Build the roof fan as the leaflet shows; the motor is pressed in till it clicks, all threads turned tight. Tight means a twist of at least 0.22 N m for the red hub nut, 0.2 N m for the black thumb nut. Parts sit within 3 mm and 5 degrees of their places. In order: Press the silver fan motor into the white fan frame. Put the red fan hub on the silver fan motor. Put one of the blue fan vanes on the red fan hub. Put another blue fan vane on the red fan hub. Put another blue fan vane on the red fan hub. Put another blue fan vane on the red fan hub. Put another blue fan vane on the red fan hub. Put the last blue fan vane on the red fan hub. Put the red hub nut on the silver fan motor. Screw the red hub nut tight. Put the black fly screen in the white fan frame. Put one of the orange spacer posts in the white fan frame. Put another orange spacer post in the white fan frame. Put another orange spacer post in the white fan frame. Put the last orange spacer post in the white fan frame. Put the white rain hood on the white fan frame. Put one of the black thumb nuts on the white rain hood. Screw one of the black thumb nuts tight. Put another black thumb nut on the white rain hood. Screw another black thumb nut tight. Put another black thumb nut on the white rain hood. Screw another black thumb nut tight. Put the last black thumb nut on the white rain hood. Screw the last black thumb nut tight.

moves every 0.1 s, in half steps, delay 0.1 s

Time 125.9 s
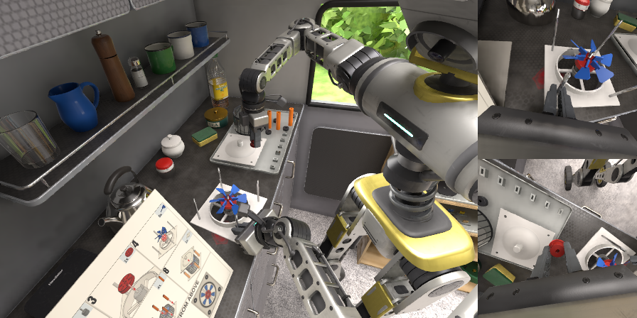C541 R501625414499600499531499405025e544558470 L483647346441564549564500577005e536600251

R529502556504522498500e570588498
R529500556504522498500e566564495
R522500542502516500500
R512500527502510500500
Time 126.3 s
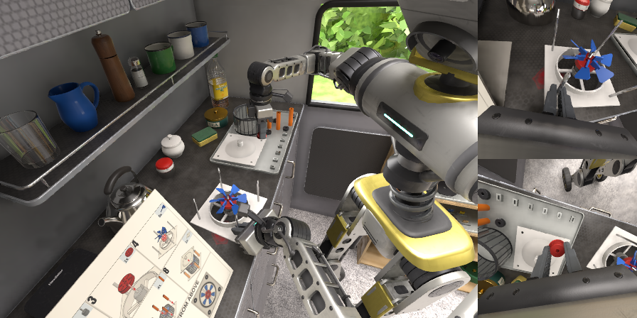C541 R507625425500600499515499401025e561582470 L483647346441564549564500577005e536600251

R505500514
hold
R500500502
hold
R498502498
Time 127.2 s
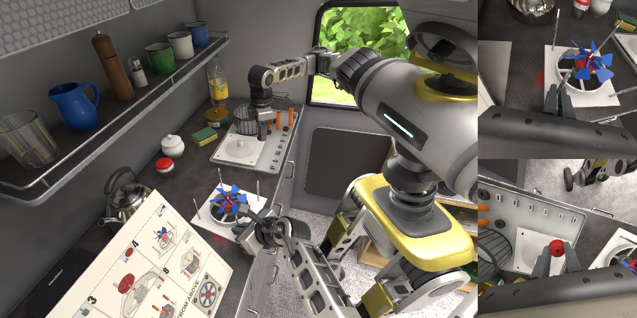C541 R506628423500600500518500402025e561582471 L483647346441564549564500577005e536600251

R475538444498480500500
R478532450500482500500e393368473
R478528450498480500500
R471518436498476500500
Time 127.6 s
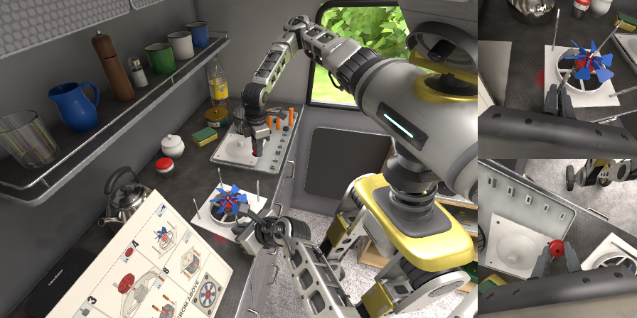C541 R501636412501600501533501406025e540556468 L483647346441564549564500577005e536600251

R457502423498472500500e391428419
R453486414498470500500e404438412
R451474416498470500500
R451468420498472500500
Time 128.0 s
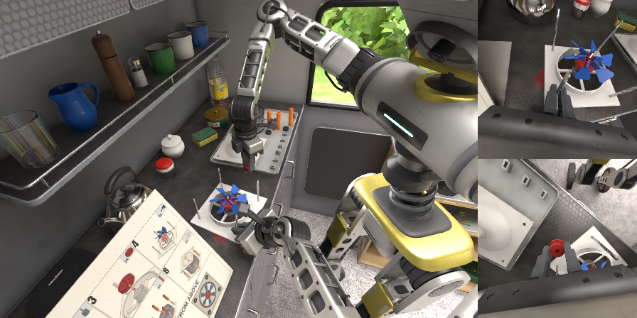C541 R492636395500600501552500415025e518541451 L483647346441564549564500577005e536600251

R451468420498472500500
R453474420498470500500
R453484422500472500500e457506437
R462496433500476502500
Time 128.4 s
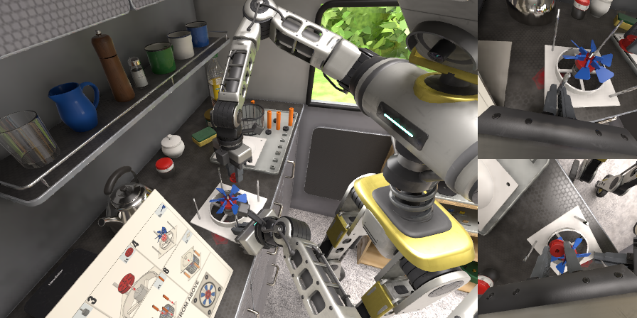C541 R482630377501600500570500428025e507536435 L483647346441564549564500577005e536600251

R471504446498482502500
R483506469498490500500
R493508489
R498506500
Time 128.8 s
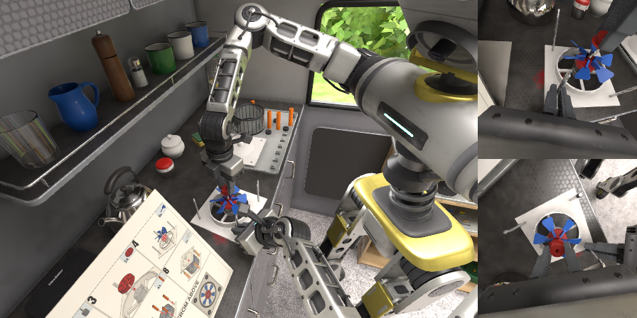C541 R477631367501600500577499436025e501539425 L483647346441564549564500577005e536599251

hold
hold
R500480502
R504462506500502500500
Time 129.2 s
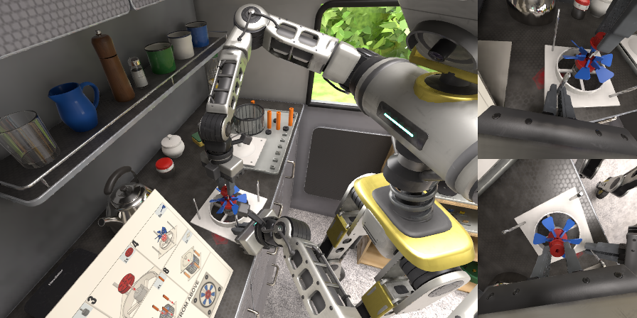C541 R477631368501600500577499436025e501539425 L483647346441564549564500577005e536600251

R516456529500514500500
R531462556502528500500
R543476577502538500500
R547488586500542500500
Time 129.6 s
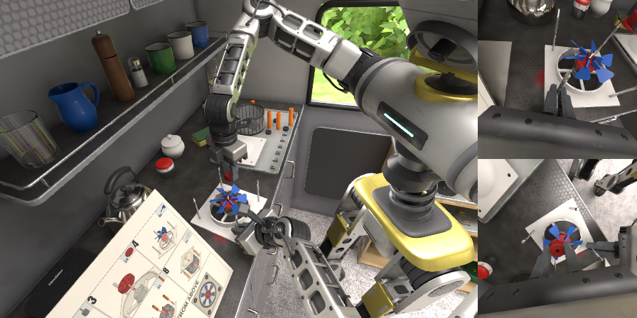C541 R482622376500600500567500426025e506534433 L483647346441564549564500577005e536599251

R548492588500544500500
R548492588502544500500
R548492588502544498500
R548492588502542498500
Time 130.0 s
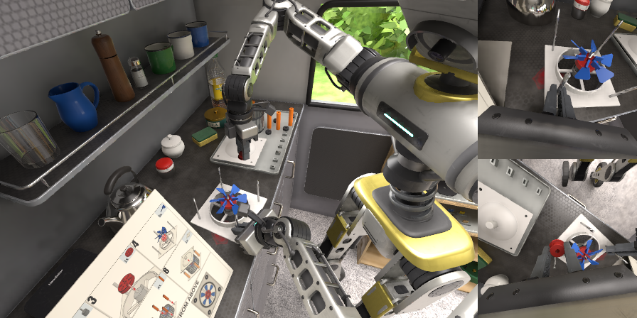C541 R492620395500600500539500408025e521536452 L483647346441564549564500577005e536599251

R543492577502538500500e593580575
R535494563502532500500
R524498546502522498500
R514498529502512498500
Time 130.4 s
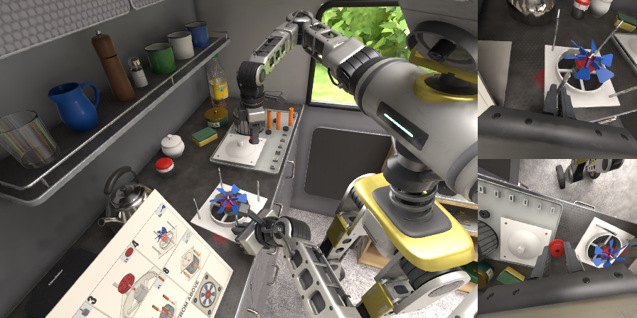C541 R500618410500600499514499401025e541553468 L483647346441564549564500577005e536600251

R507498515502506500500
hold
hold
hold
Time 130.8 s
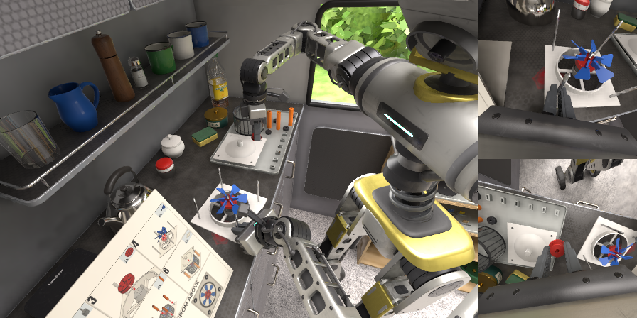C541 R501618413500600500510500400025e546561470 L483647346441564549564500577005e536600251

hold
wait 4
R500500502500502500500
hold
R500500502
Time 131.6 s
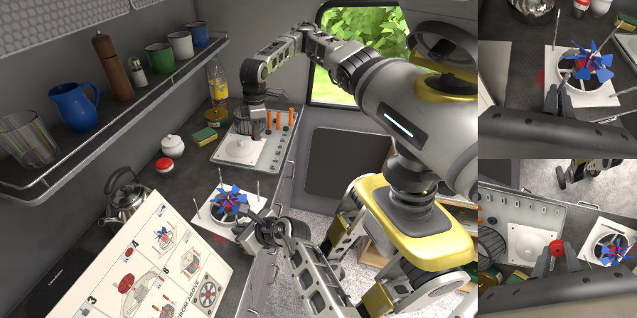C541 R501618414500600500509500400025e546561470 L483647346441564549564500577005e536600251

Re504496502
R500500502500502500500
R500500502
Re504500502
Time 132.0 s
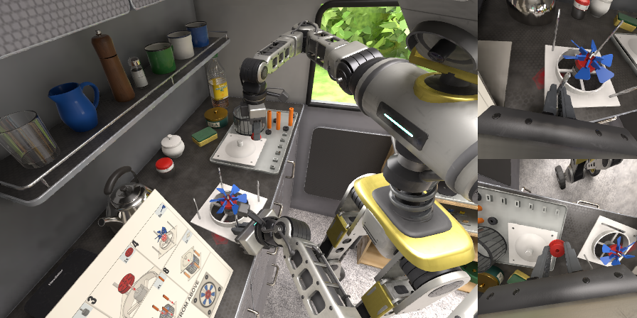C541 R501618414500600500508500400025e546561470 L483647346441564549564500577005e536600251

R502502500498502500500e502500500 Le500500498
Re502502500
hold
hold
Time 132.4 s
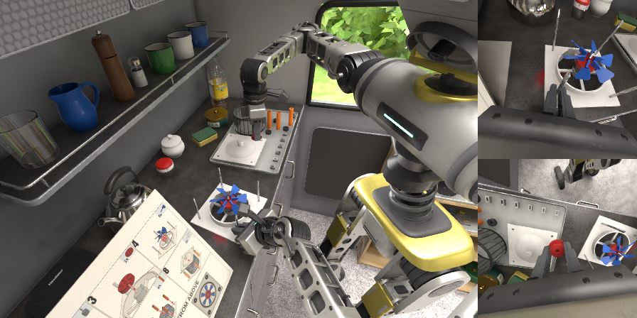C541 R502619414500600499507499400025e547561471 L483647346441564549564500577005e536600251

R500500500
R500502498498502500500
Re500510500
R500500498498500500500e498510500
R500500496e498512500
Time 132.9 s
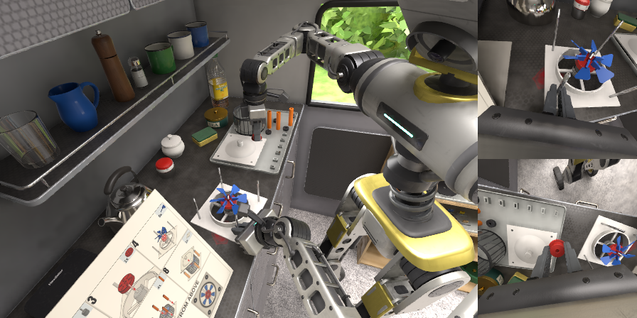C541 R502619414500600499506499400025e547561471 L483647346441564549564500577005e536600251

R500500496e496508498
R500500496e496504498
R500500496500498498500e492526499
R500500496e490514499
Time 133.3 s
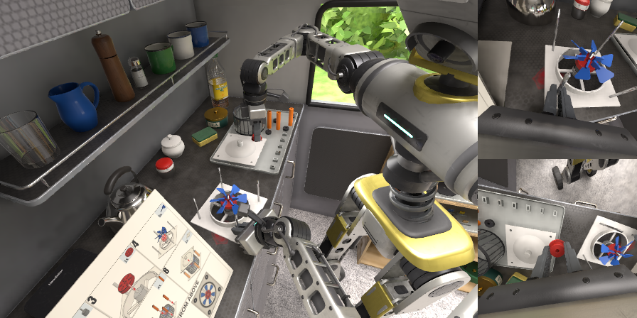C541 R502619413500600498507498400025e547563471 L483647346441564549564500577005e536600251

R498500496e492500499
R498500496e494498500
R500500496500498502500e494500500
R498498498502498502500e496486498 Le498502500
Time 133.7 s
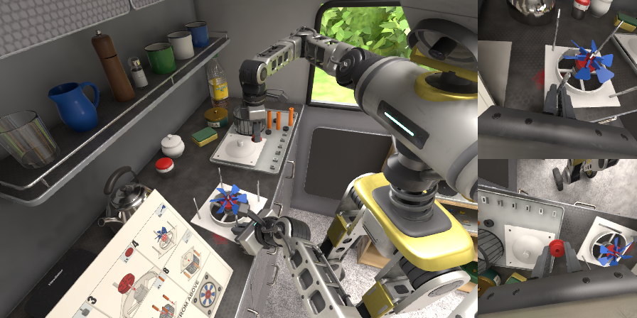C541 R501619412501600498507498400025e545565470 L483647346441564549564500577005e536599251

hold
R498498500
hold
R500500498502498500500
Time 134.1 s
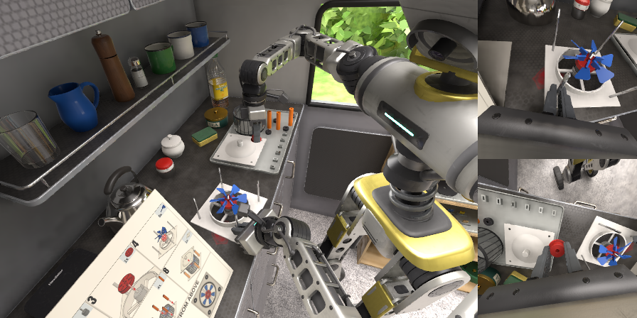C541 R501619412500600499508499400025e545564470 L483647346441564549564500577005e536599251

R500500498
Re496500500
R498498500e498498500
Re498500500
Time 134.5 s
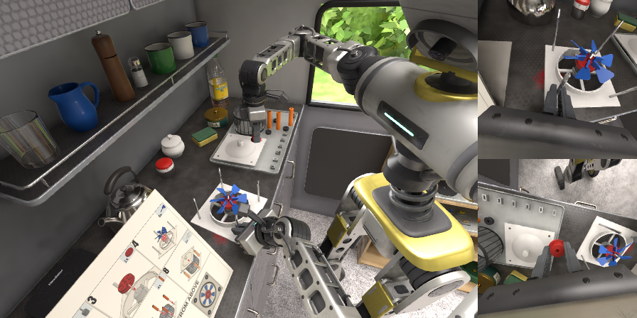C541 R501619411500600500509500400025e544564470 L483647346441564549564500577005e536599251

Re498500500
Re498500500
Re498500500
Re498496498
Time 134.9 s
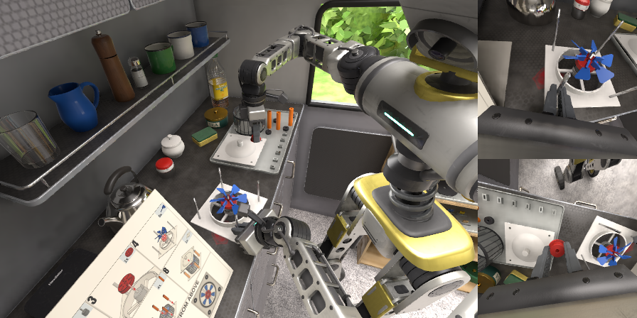C541 R501618411500600500509500400025e544564470 L483647346441564549564500577005e536599251

Re498496498
Re498496498
Re498496498
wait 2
R491502487502492500500
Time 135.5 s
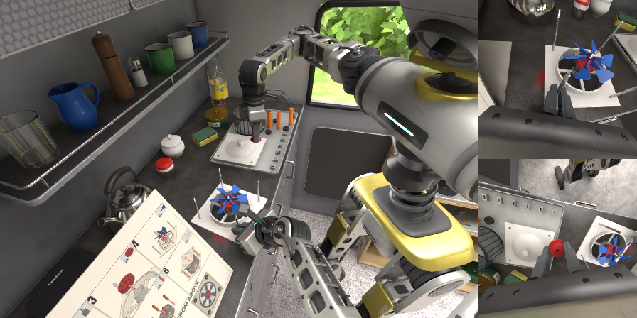C541 R501618411500600500509500400025e544564470 L483647346441564549564500577005e536599251

R481504467502482500500
R469506446500472500500
R460508431500466500500
R455510421500460500500
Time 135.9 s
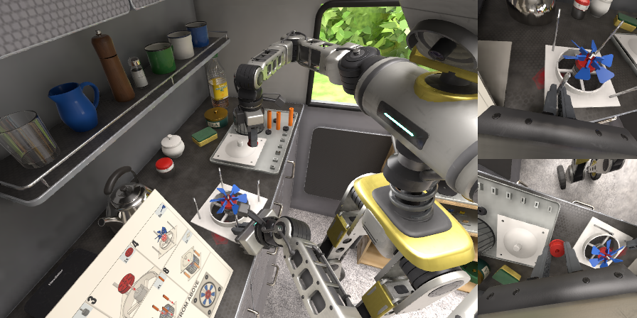C541 R497619405500600500521500402025e535568466 L483647346441564549564500577005e536599251

R453512416500456500500
R450512412500454502500
R450514412500454502500
R453522418500456500500
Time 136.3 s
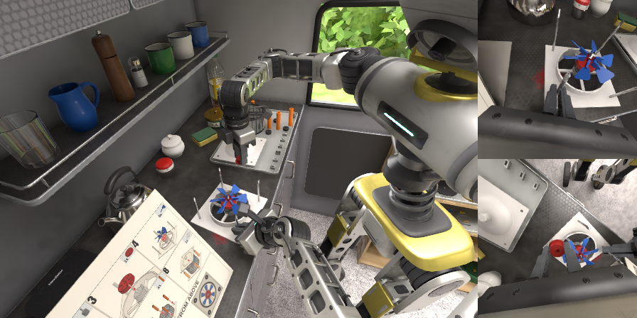C541 R487622386500600501551501414025e516576451 L483647346441564549564500577005e536599251

R458532425498458500500
R467536443498464502500
R479534460498474502500
R490524479500486500500
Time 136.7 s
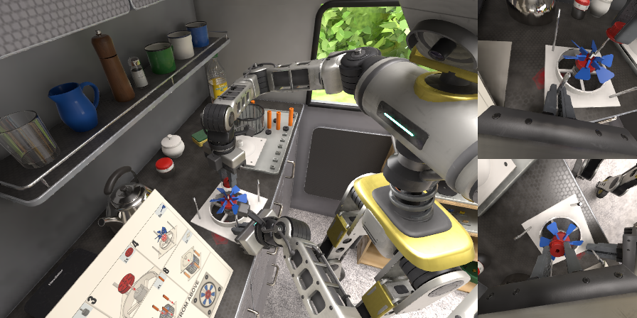C541 R478628370500600501575501434025e505581436 L483647346441564549564500577005e536599251

R498514494
hold
R500502502
hold
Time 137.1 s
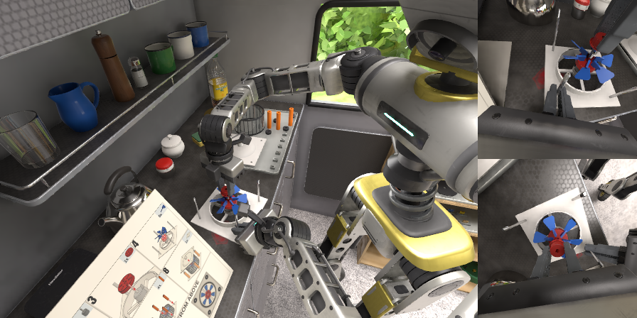C541 R477631367500600501579501439025e504583434 L483647346441564549564500577005e536599251

hold
hold
R500512502498500500500
R502522502
R502520500
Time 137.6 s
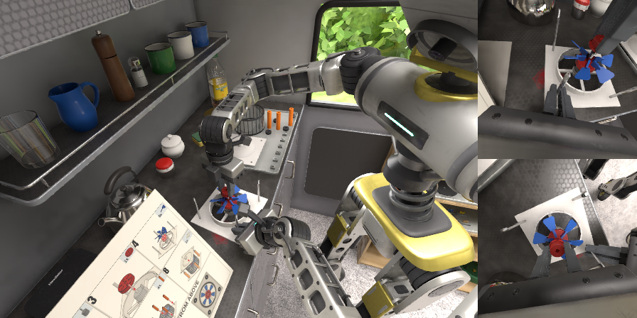C541 R477633368500600500579500439025e504583434 L483647346441564549564500577005e536599251

R500512500
R500508500e498496498
R500508500
R500510500
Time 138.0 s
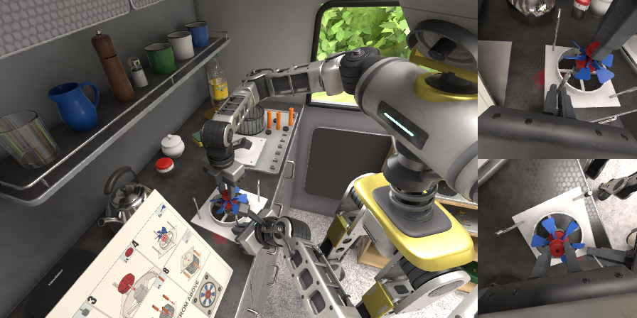C541 R477636368500600500579500439025e505584434 L483647346441564549564500577005e536599251

R500512500
R500512500
hold
hold
R498502500500548500500
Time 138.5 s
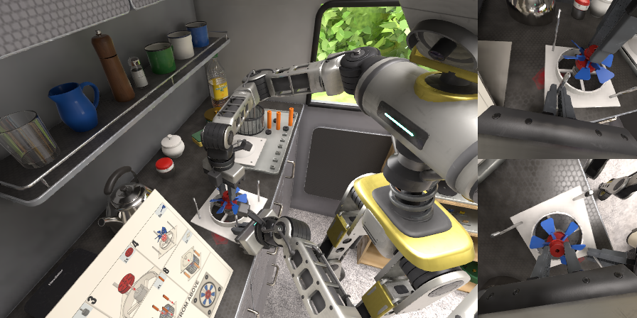C541 R477637368500600500579500439025e505584434 L483647346441564549564500577005e536599251

R498502500500598500500
R498502500500618502500
R498502500500620502500
R498502500500620500500
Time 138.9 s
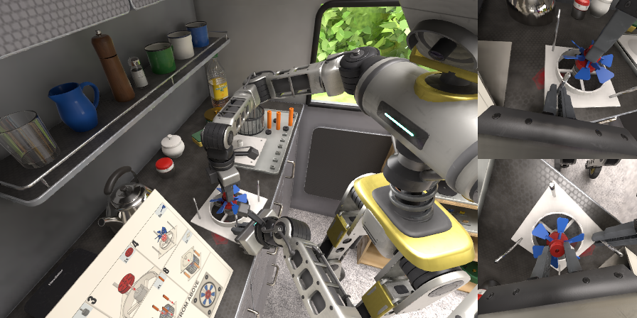C541 R477637368500600500534500406025e505586434 L483647346441564549564500577005e536599251

R498502500500618500500
R498502502500618500500
R500502502500620500500
R500502502500620500500
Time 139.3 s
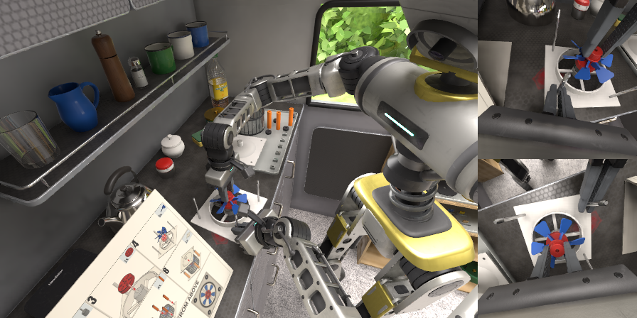C541 R477637368500600500449500414025e506590433 L483647346441564549564500577005e536599251

R500502502500620500500
R500502502500618500500e504512496
R500502502500618500500
R500502502500618500500
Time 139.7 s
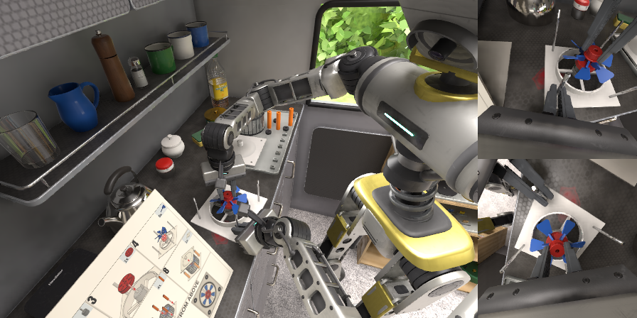C541 R477637368500600500401500486025e507593432 L483647346441564549564500577005e536599251

R500502500500618500500
R500502500500618500500e502504498
R500502500500618500500
R500502502500618500500e502502500
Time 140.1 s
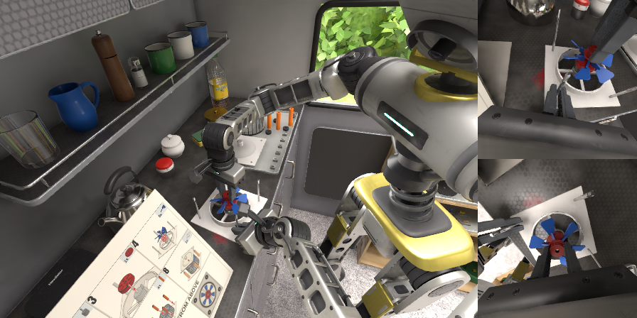C541 R477637368500600500426500567025e508596431 L483647346441564549564500577005e536599251

R500502500500618500500e500498502
R500502500500618500500
R500502500500618500500e500500502
R500502500500618500500
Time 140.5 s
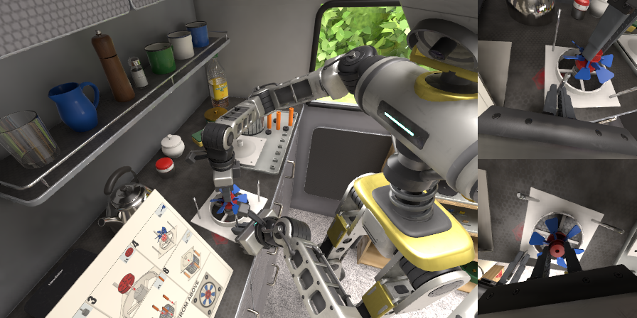C541 R477637368500600500505500600025e509597431 L483647346441564549564500577005e536599251

R500502500500618500500e498494504
R500502500500618500500
R498502500500618500500e504510498
R498502500500618502500
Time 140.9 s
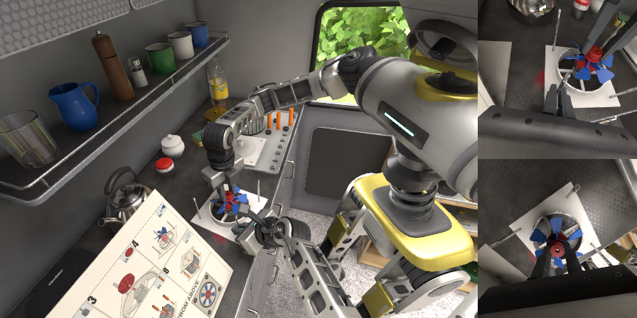C541 R477637368500600500581500559025e509597431 L483647346441564549564500577005e536599251

R498502500500610502500
R498502500500570500500
hold
R498502500500504502500
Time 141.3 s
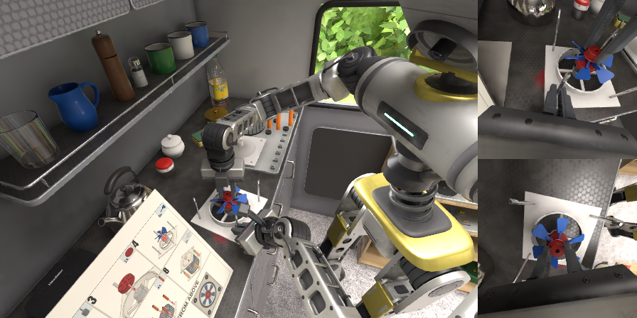C541 R477637368500600500599500490025e510600429 L483647346441564549564500577005e536600251

hold
hold
R498502500500500500510
hold
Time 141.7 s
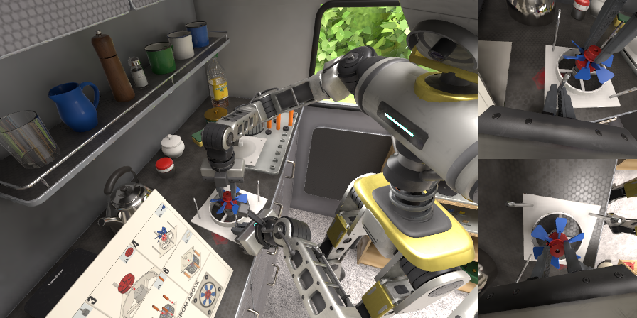C541 R477637368500600500599500488025e510600429 L483647346441564549564500577005e536600251

R500502500
hold
R500500500500490502500
R500500500500452502500
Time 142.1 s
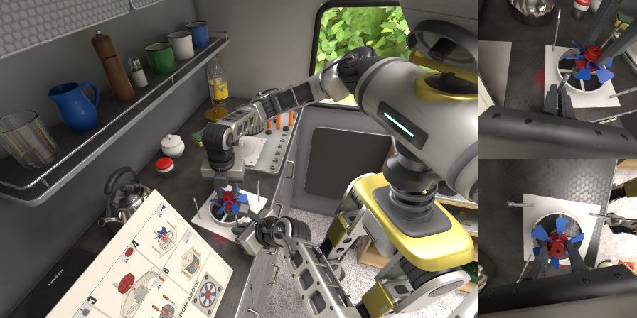C541 R477638368500600500599500488035e510601429 L483647346441564549564500577005e536600251

R500498500500410500500
R500498500500388500500e489472509
R500498500500384500500
R500498502500386500500
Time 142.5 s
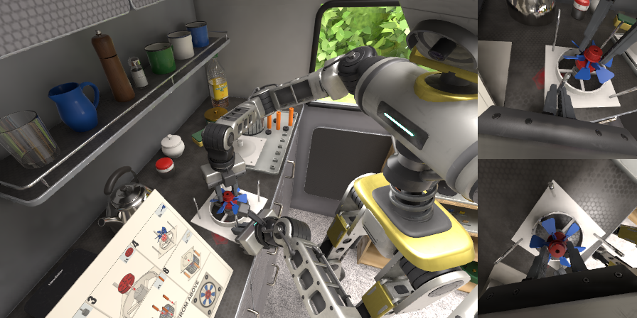C541 R477638368499600500585500553035e509597431 L483647346441564549564500577005e536599251

R500500500500386500500
R500500500500384500500
R500500500502384500500
R500500500502386500500
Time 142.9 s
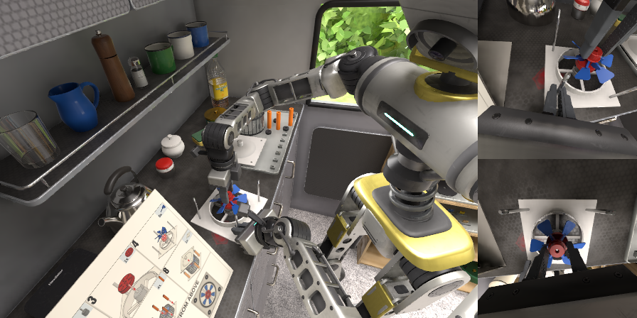C541 R477637368499600500515500599035e508593433 L483647346441564549564500577005e536599251

R500500500500386500500
R500500500500384498500e493476507
R500498500500384500500
R500500500500386500500
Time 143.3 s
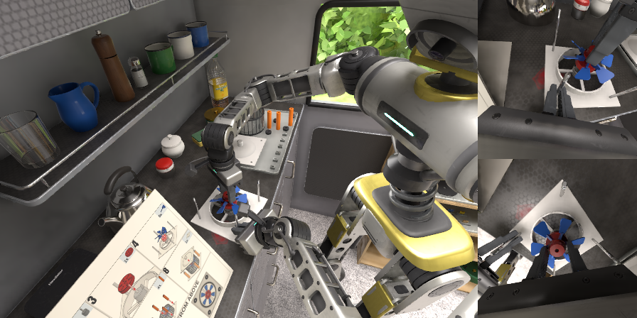C541 R477637368500600500434500575035e506589434 L483647346441564549564500577005e536599251

R500500500500386500500
R500500500500384500500
R500500500502384500500
R500500500500384500500
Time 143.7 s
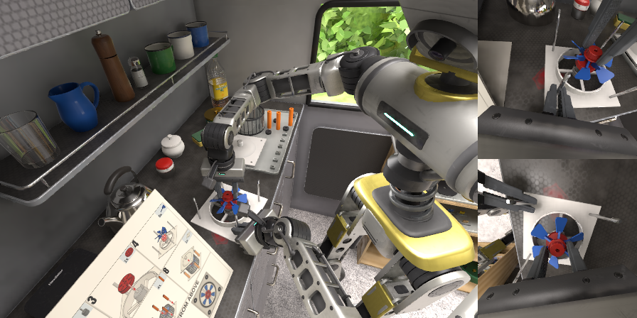C541 R477637368500600500400500499035e505586434 L483647346441564549564500577005e536599251

R500500500500386500500
R500500502500386500500
R500500500500384500500e496482504
R500500500500384500500
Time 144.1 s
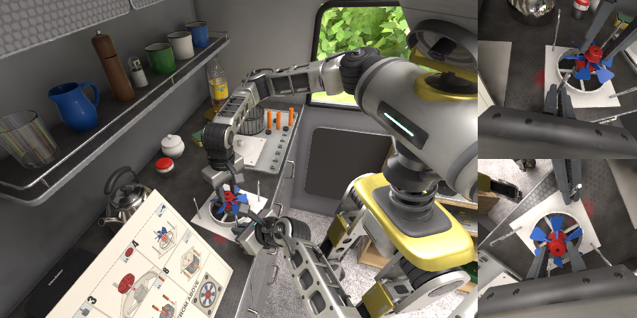C541 R477637368500600500436500423035e505584435 L483647346441564549564500577005e536599251

R500500500500386500500
R500500500500386500500
R500500500500392500500
R500500500500432500500
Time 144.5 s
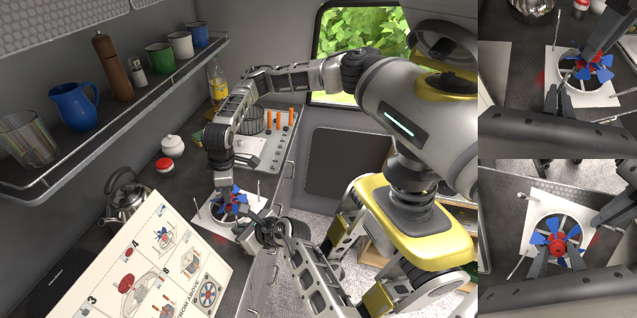C541 R477637368500600500516500401035e504581435 L483647346441564549564500577005e536599251

R500500500500476500500
hold
hold
R500500500500500500464
hold
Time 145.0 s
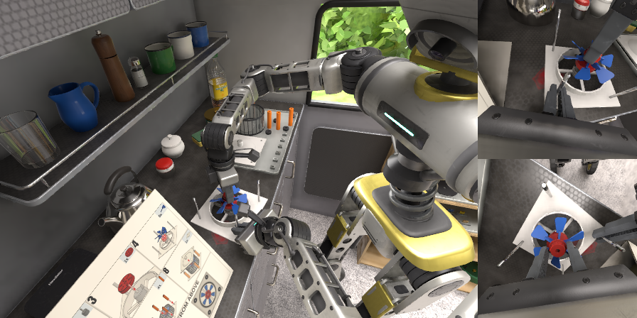C541 R477637368500600500536500407035e504580435 L483647346441564549564500577005e536599251

hold
hold
R500500500500510500500
R500500500500550500500
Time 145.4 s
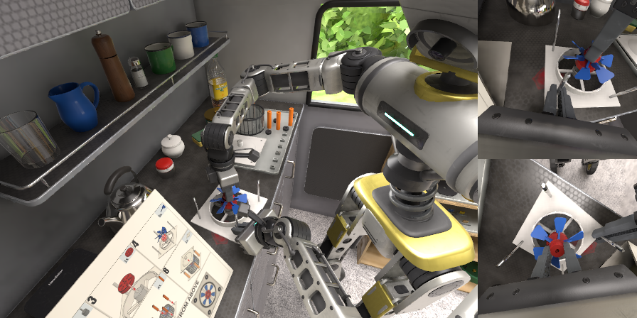C541 R477637368500600500535500406024e504580435 L483647346441564549564500577005e536599251

R500500500500590500500
R500500500500610500500e502506500
R500500500500614500500
R500500502500616500500
